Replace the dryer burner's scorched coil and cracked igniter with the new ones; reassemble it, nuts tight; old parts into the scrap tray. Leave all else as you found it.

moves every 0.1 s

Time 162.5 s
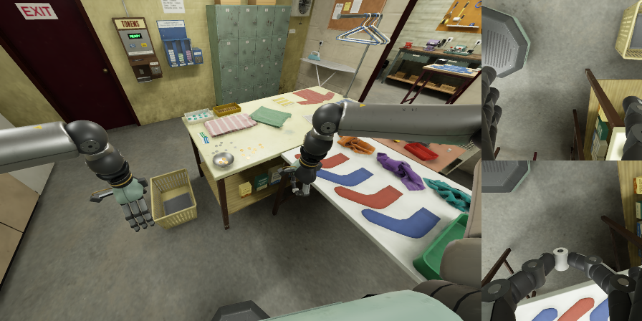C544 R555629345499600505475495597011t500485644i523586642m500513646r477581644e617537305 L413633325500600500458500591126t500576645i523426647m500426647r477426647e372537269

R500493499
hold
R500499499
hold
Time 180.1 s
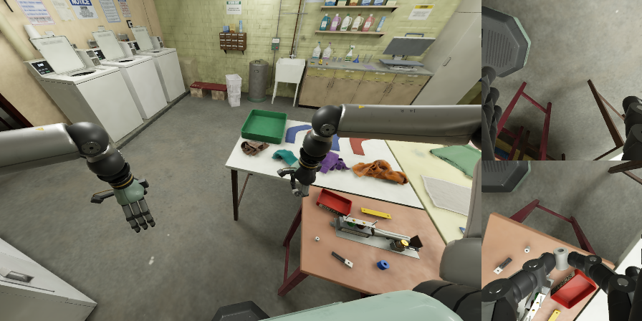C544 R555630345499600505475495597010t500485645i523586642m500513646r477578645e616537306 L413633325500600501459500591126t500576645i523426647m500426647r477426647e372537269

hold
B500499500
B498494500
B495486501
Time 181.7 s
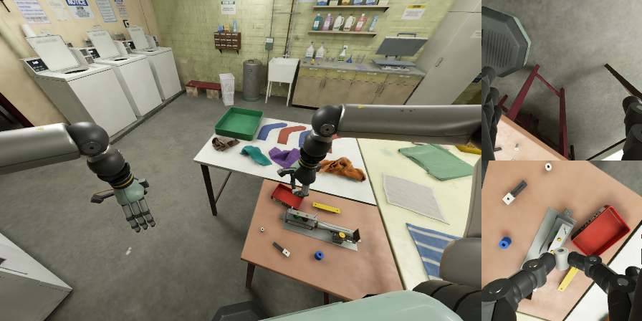C544 R555630345499600505475495597010t500485645i523586642m500513646r477578645e616537306 L413633325500600501458500591126t500576645i523426647m500426647r477426647e372537269

B484453503
B486460503
B488468502
B492478502
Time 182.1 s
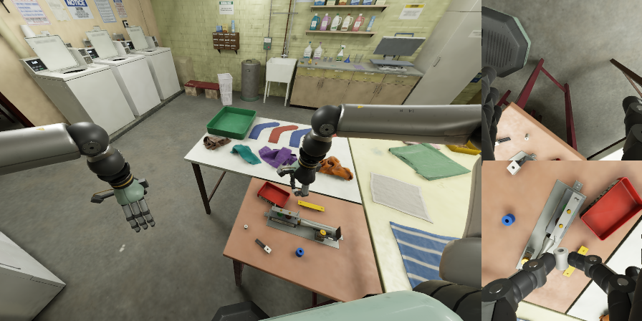C544 R554630345499600505475495597010t500485645i523586642m500513646r477578645e614537306 L413633325500600500458499591126t500576645i523426647m500426647r477426647e371537269

B495487501
hold
hold
hold
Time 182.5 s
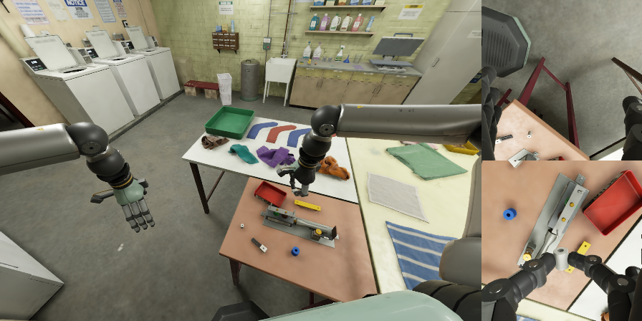C544 R554630345499600505475495597010t500485645i523586642m500513646r477578645e615537306 L413633325500600501458500591126t500576645i523426647m500426647r477426647e372537269

hold
hold
hold
hold
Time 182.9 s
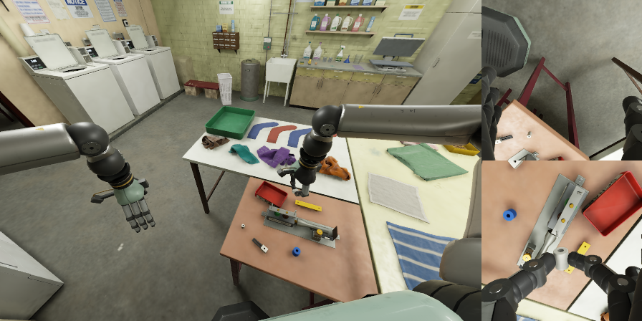C544 R555630345499600505475495597010t500485645i523586642m500513646r477578645e616537305 L414633325500600501459500591126t500576645i523426647m500426647r477426647e372537269

hold
hold
R505505493500504504500
R511510486500507509500
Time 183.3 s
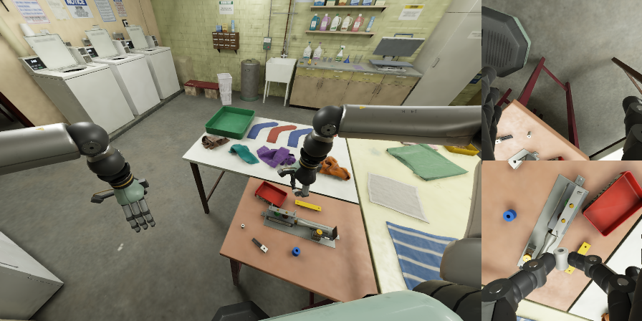C544 R556631344497600505478495597010t500485645i523586642m500513646r477578645e619539304 L414634325500600500459500591126t500576645i523426647m500426647r477426647e373537269

R516513482500509511500
R516513482501509512500
R515514482501510512500
R514513483501510511500
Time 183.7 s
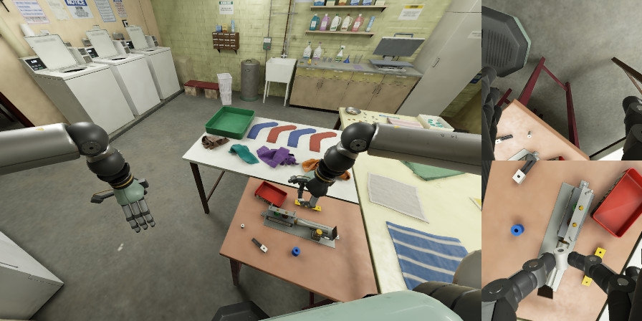C544 R562637337481598507492492599010t500485645i523586642m500513646r477578645e632548289 L413633325500600501459500591126t500576645i523426647m500426647r477426647e372537269

R514513484502509511500
R514514483502509511500
R514514482502510511500
R514514482503510511500
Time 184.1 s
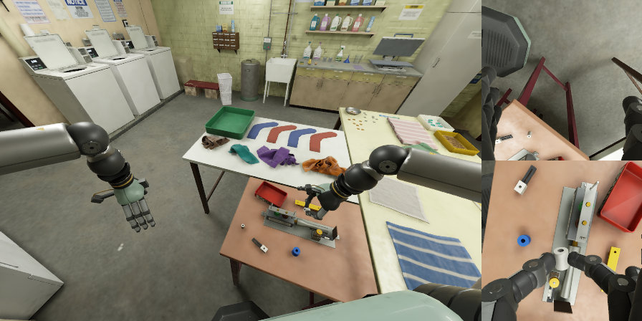C544 R568643330467593513508489599010t500485645i523586642m500513646r477578645e642556270 L413633325500600500458500591126t500576645i523426647m500426647r477426647e372537269

R514513483504509511500
R514513482504509511500
R513514482504509511500
R513514483505509511500
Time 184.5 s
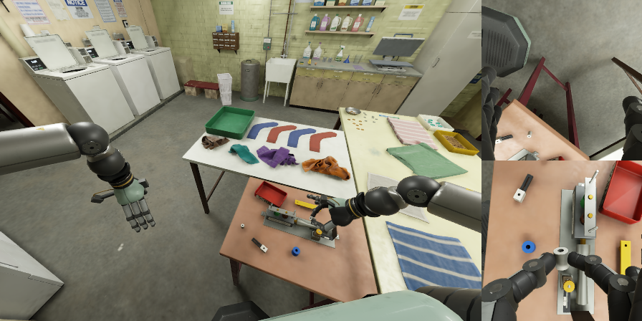C544 R573649324454586523524487596010t500485645i523586642m500513646r477578645e646562248 L413633325500600501458500591126t500576645i523426647m500426647r477426647e372537269

R513514483505510510500
R514514482505510510500
R513513482506509510500e496498465
R513514482506509510500e496494472
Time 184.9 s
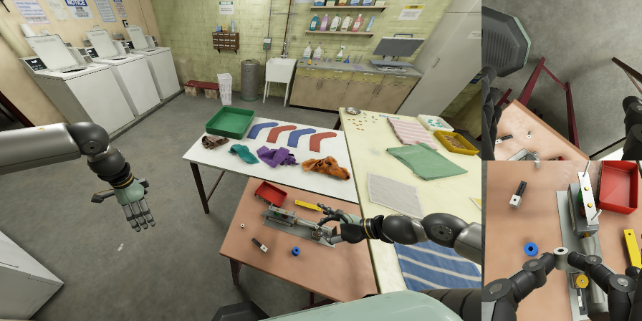C544 R579656317446576537539484591010t500485645i523586642m500513646r477578645e645564229 L413633326500600501458500591126t500576645i523426647m500426647r477426647e372537270

R513514482506509509500
R514514483507510509500
R514514483507510509500
R513513484507509508500e493507480
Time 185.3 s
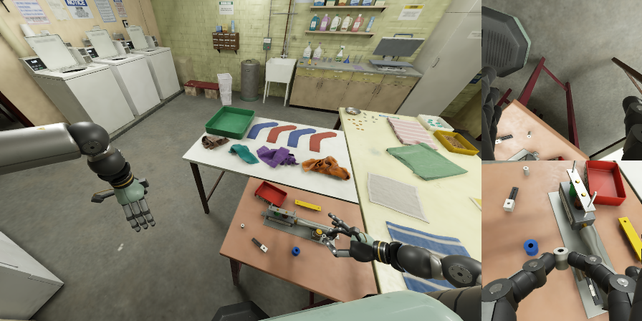C544 R586662310443564551554482582010t500485645i523586642m500513646r477578645e642564217 L413633326500600500459500591126t500576645i523426647m500426647r477426647e372537270

R512511488506508506500e504488510
R508508490505506504500e514471546
R504507491503504504500e515474561
R504506493504504504500e509489556
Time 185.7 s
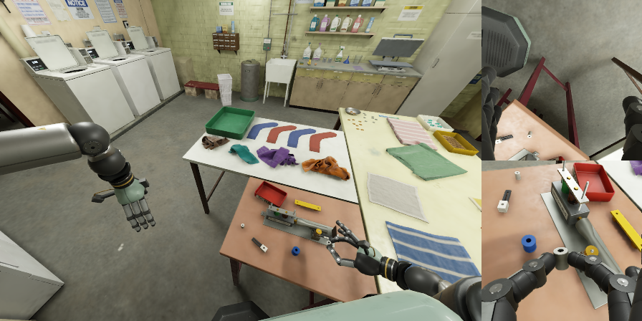C544 R590666306443556560562482576010t500485645i523586642m500513646r477578645e646557231 L413634326500600501459500591126t500576645i523426647m500426647r477426647e372537270

R506506493505505504500e505502554
R508509489506507505500e499516559
R508511486507508506500e494534559
R508513487509508506500e488550552
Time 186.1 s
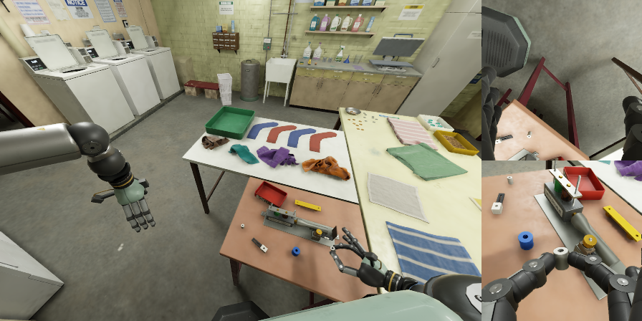C544 R593670302445547569570481569010t500485645i523586642m500513646r477578645e645563255 L413633326500600501458500591126t500576645i523426647m500426647r477426647e372537270

R507516489509509506500e483561538
R505518491507507505500e484552518
R504520493e489536502
R504521495e493524495
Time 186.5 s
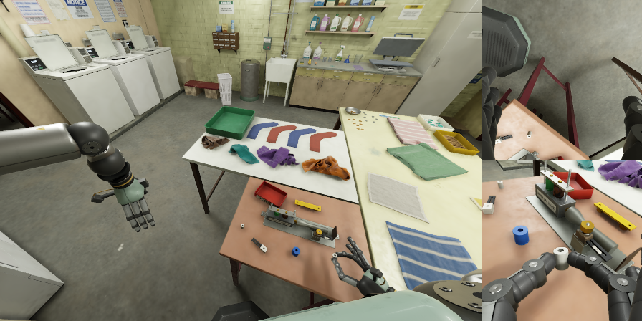C544 R595678298448537577577480561010t500485645i523586642m500513646r477578645e639583263 L413633326500600501458500591126t500576645i523426647m500426647r477426647e372537269

R502522497e494520493
R500522499e494519493
R500522500e493519493
R500521500e493518493
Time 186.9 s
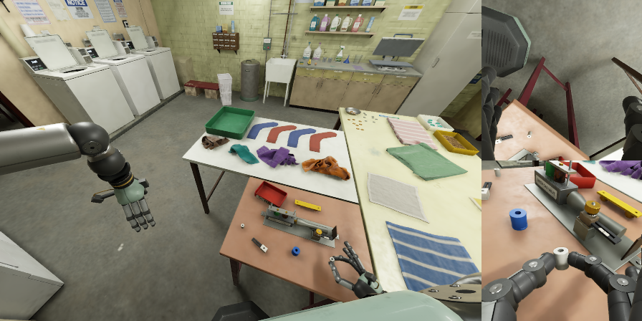C544 R596688298448536577577480561010t500485645i523586642m500513646r477578645e637592261 L413634326500600501458500591126t500576645i523426647m500426647r477426647e372537270

R500520499e493517492
R500513498e496510495
hold
R499499499
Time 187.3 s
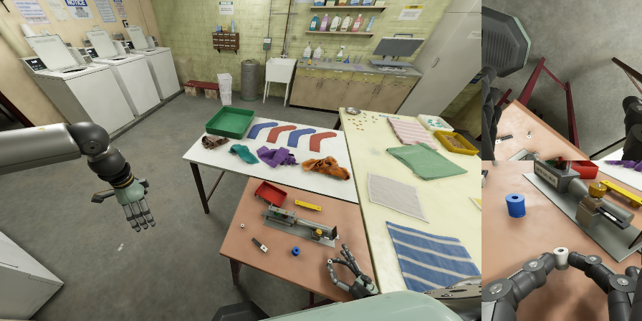C544 R596694297448537577577480561010t500485645i523586642m500513646r477578645e635597258 L413633326500600501459500591126t500576645i523426647m500426647r477426647e372537270

hold
hold
hold
R500500498
hold
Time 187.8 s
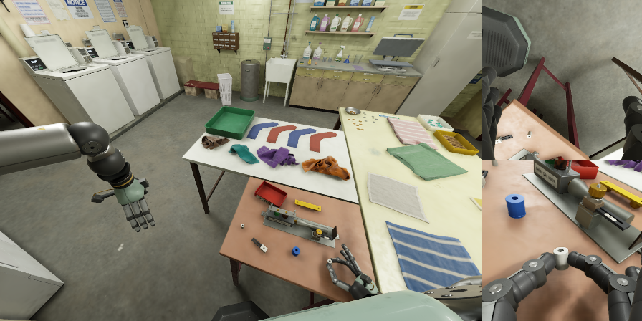C544 R596694297448537577577480561010t500485645i523586642m500513646r477578645e635597258 L413633326500600501458500591126t500576645i523426647m500426647r477426647e372537270

hold
hold
R499503499
R499507499
R499507499e498506495
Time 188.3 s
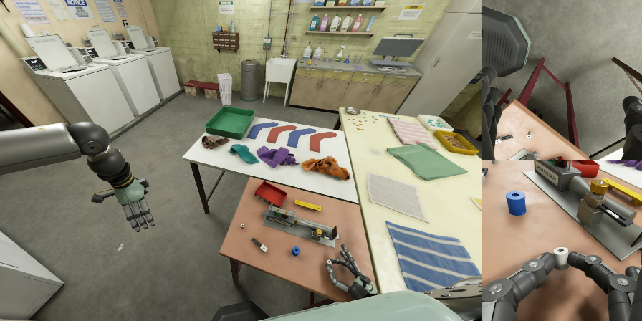C544 R596695297448537577577480561010t500485645i523586642m500513646r477578645e634599258 L413633326500600501459500591126t500576645i523426647m500426647r477426647e372537270

R500505499e499503494
R500504498e499502495
R500504499e499502496
hold
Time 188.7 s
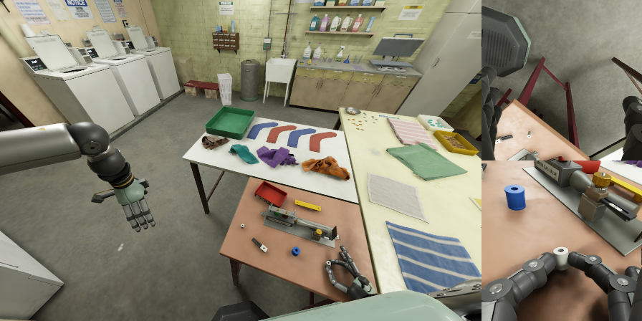C544 R596698297448537577577480561010t500485645i523586642m500513646r477578645e633600255 L413634326500600501459500591126t500576645i523426647m500426647r477426647e372537270

hold
hold
Rt500504498m500493497
Rt500501499m500498499
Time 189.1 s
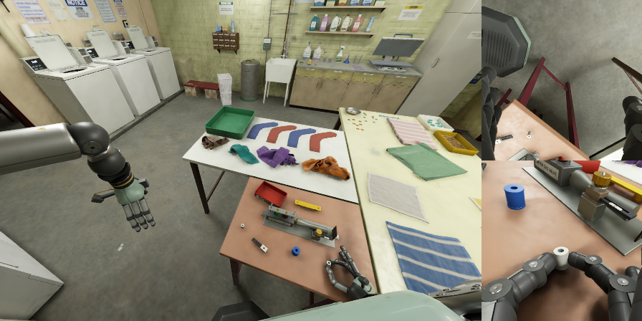C544 R596698297448537577577480561011t500485645i523586642m500513646r477578645e634600255 L413634326500600501458500591126t500576645i523426647m500426647r477426647e372537270

Rt500499500m500501500
hold
Rt500499500m500501500
Rt500498500
